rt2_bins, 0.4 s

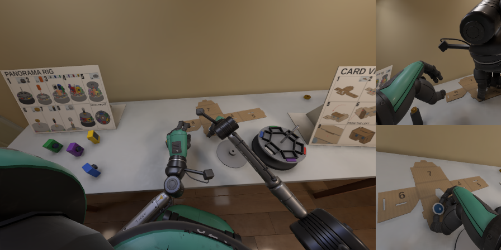R 518 28 -1, 7 30 -95, 96 -27 -2, 17, tips 17 24 107, 17 68 108, 6 44 67, -10 41 60, -21 41 54. L 423 122 85, 83 1 -56, -53 -34 -78, 26, tips 15 -26 124, 24 -67 125, 6 -68 125, -10 -40 66, -22 -40 59. Base. Camera 133 23 507, 60 20 -78, 27 -96 -4

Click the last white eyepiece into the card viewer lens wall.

0 128 128 138 128 128 128 182 127 122 129 127 135 128 128 128 130 128 128 129 128 128 128 128 128 128 128 128 128 185 128 128 128 128 128 128 128 128 128 128 128 128 128 128 128 128 128 128
